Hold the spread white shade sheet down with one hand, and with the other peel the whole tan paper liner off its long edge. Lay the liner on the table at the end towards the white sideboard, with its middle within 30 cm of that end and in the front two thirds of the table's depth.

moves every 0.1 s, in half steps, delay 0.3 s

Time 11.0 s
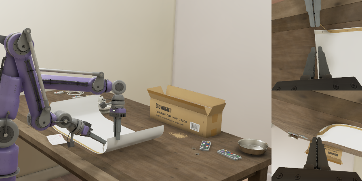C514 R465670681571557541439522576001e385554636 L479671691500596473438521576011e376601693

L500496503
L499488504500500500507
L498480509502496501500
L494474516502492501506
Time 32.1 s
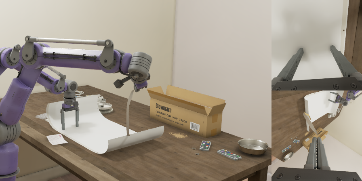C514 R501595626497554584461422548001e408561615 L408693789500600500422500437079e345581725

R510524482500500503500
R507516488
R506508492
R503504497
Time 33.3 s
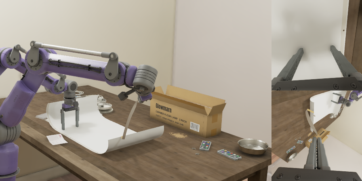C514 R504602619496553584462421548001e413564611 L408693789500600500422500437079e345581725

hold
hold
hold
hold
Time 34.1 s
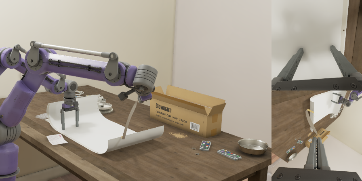C514 R504602620496553584462421548001e413564611 L408693789500600500422500437079e345581725

hold
hold
hold
hold
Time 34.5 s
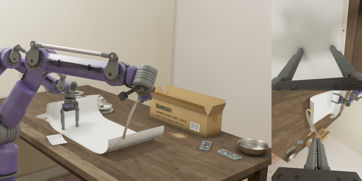C514 R504602620496553584462421548001e413564611 L408693789500600500422500437079e345581725

hold
hold
R503492500500502497500
R506482499499504492500
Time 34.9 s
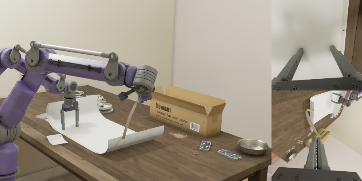C514 R504602620496553584462421548001e413564611 L408693789500600500422500437079e345581725

R510470498496508486500
R514456496494514482500
R516444493494518476500
R518436491495520472500
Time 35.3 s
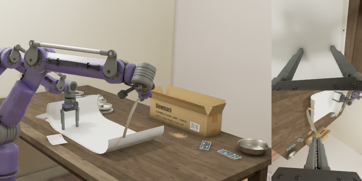C514 R505598619502555584459424550001e410563612 L408693789500600500422500437079e345581725

R520432491493520471500
R520432491493520471500
R520432491493520471500
R520432488493522471500
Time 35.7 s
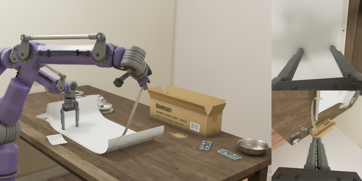C514 R509584617525557579453436561001e402558615 L408693789500600500422500437079e345581725

R520430488493522471500
R519430490493520471500
R520432491493520474500
R520434491494518476500
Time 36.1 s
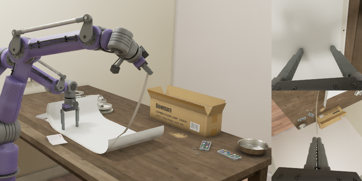C514 R514569614548553570451451572001e394555619 L408693789500600500422500437079e345581725

R519432493495516478500
R518432494495516478500
R517432496495516478500
R517434496495514478500
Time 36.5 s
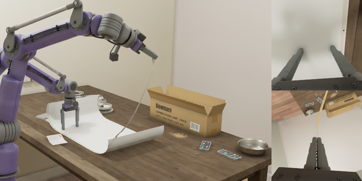C514 R518554611566546559453464580001e390553622 L408693789500600500422500437079e345581725

R517434496495514481500
R517434496495516481500
R515440494495514481500
R511448496496510483500
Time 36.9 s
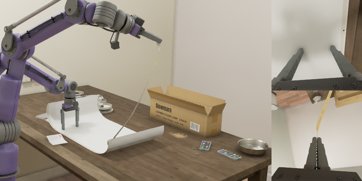C514 R521539610579537550457474587001e388553623 L408693789500600500422500437079e345581725

R510462498499508489500
R508478499499506492500
R504490501
hold
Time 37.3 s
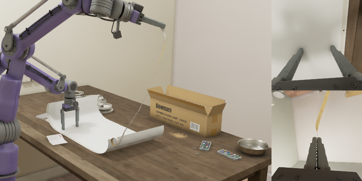C514 R524528609586529542462481591001e388553623 L408693789500600500422500437079e345581725

hold
hold
hold
hold
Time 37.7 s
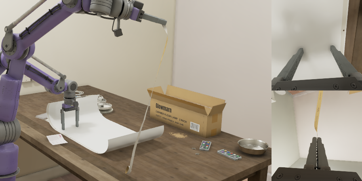C514 R524527609587527541463483591001e388553623 L408693789500600500422500437079e345581725

hold
hold
hold
hold
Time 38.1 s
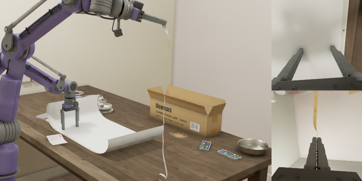C514 R524527609587527541463483591001e388553623 L408693789500600500422500437079e345581725

hold
hold
hold
hold
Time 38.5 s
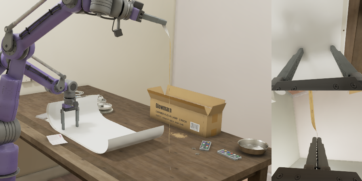C514 R524527609587527541463483591001e388553623 L408693789500600500422500437079e345581725

hold
hold
hold
hold
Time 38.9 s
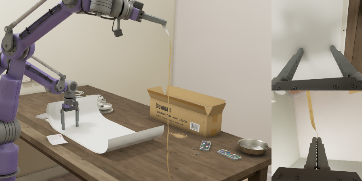C514 R524527609587527541463483591001e388553623 L408693789500600500422500437079e345581725

hold
hold
hold
hold
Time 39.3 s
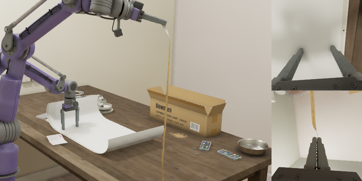C514 R524527609587527541463483591001e388553623 L408693789500600500422500437079e345581725

hold
hold
hold
hold
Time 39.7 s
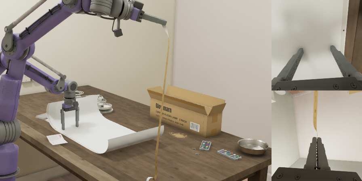C514 R524527609587527541463483591001e388553623 L408693789500600500422500437079e345581725

hold
hold
hold
hold
